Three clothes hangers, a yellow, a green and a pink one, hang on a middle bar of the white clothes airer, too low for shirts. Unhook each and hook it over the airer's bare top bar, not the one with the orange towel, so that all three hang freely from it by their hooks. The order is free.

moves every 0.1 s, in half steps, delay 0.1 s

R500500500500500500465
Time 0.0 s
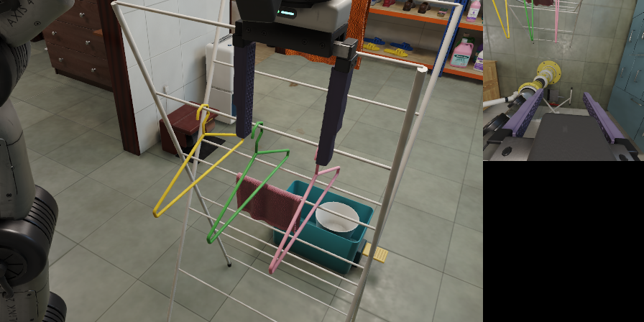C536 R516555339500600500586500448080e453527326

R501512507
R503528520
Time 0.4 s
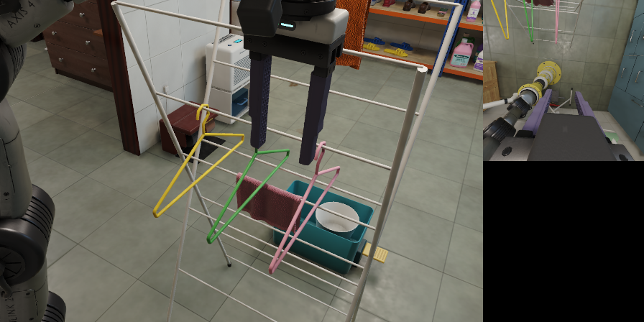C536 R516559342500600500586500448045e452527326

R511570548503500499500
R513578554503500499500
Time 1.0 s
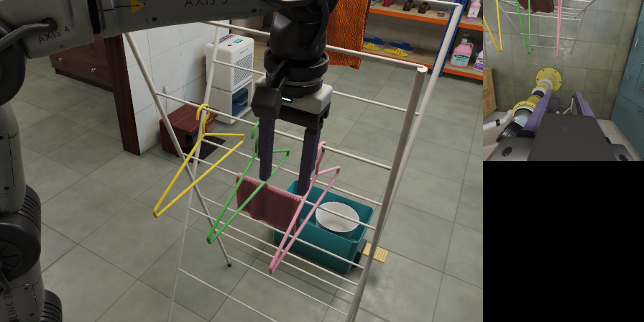C536 R520583358501600502586500448045e452527329

R516588557504500497500
R515588559
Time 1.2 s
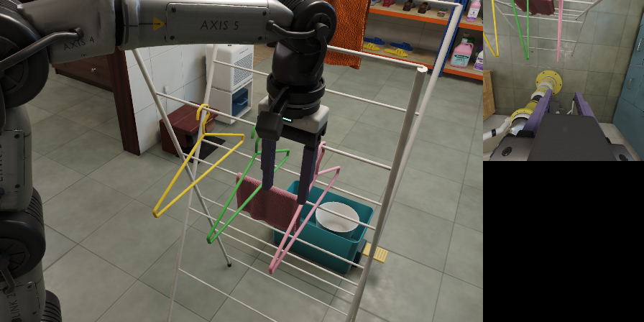C536 R522592364502600503586500448045e455528331

R515586559503500499500
R515586559504500497500
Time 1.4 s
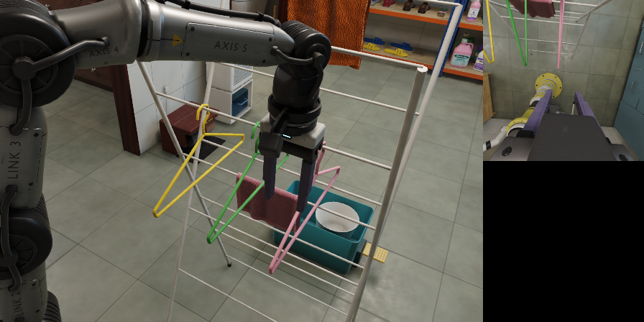C536 R524605372502600504586500448045e459529334

R515586559
R516584557503500499500
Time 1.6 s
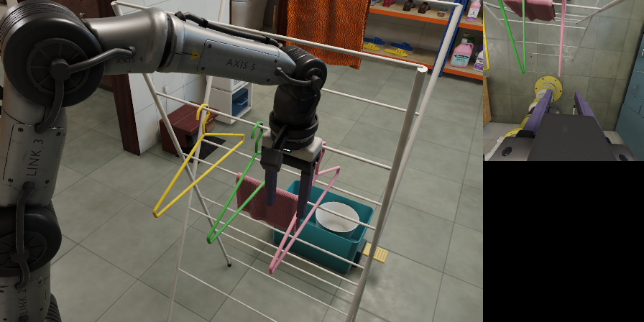C536 R526614379503600505586500448045e463531338

R515578555503500499500
R514570552504500497500
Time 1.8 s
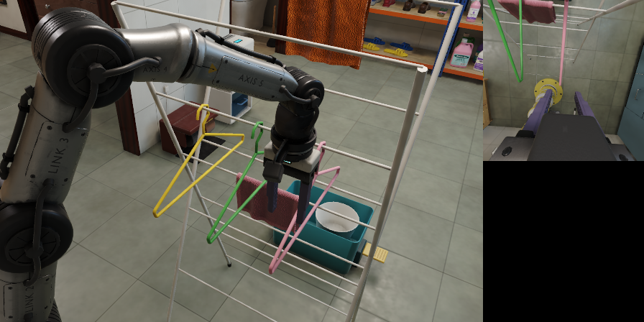C536 R527621383503600505586500448045e468534343

R511560544
R511548535503500499500
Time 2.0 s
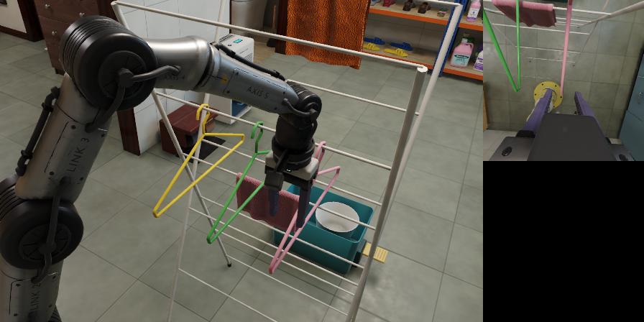C536 R529631390504600506586500448045e472537347

R507530522
R502512510
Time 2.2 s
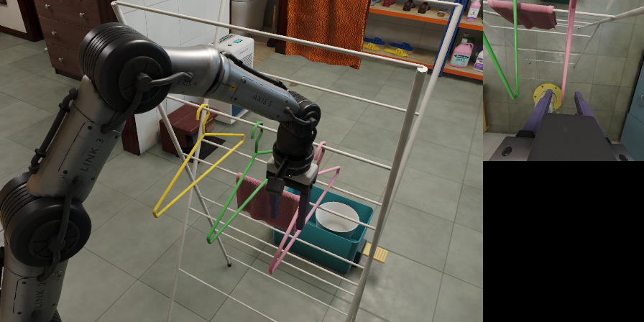C536 R530636394504600507585500448045e475539350

hold
hold
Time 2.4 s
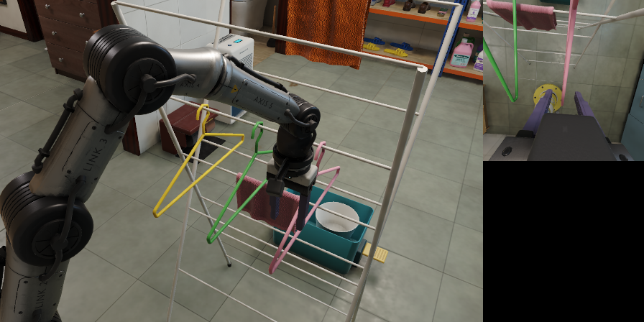C536 R530636394504600507585500448045e476540351

R501504498
R502528501
R503554504
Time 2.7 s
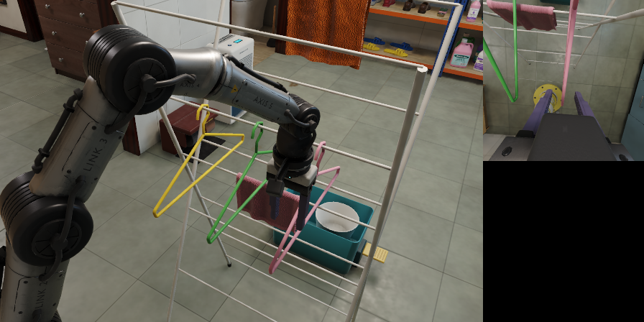C536 R530637394504600507586500448045e476540351

R504562505
R504554505
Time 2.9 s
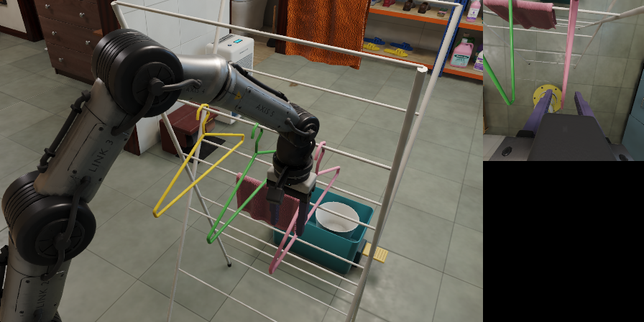C536 R530642395504600507585500448045e478542353

R503542504
R501528503
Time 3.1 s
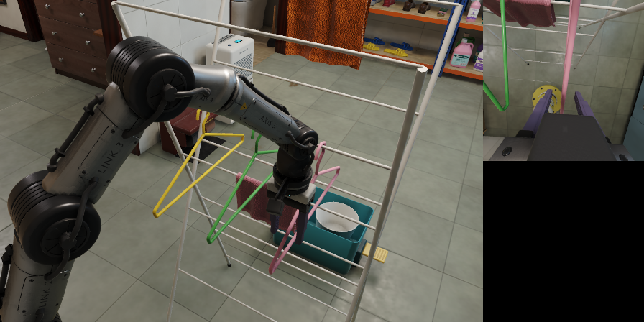C536 R531647395504600507586500448045e481544355

R500514500
hold
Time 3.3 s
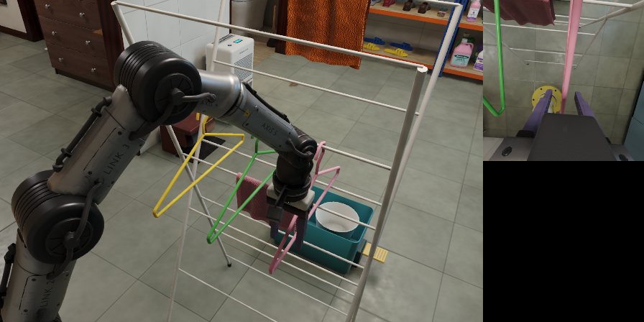C536 R531652395504600507586500448045e482546356

R500500500
hold
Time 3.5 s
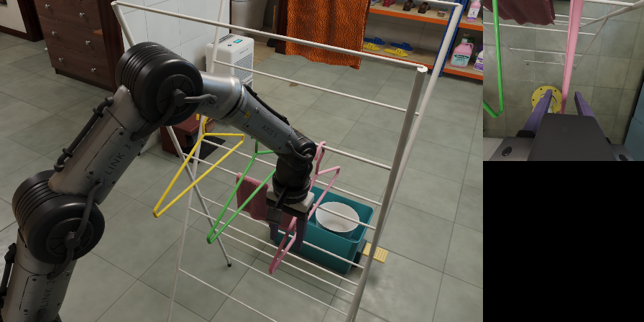C536 R531652395504600507586500448045e482546356

R500500500500500500460
R500500500500500500460
R500500500500500500460
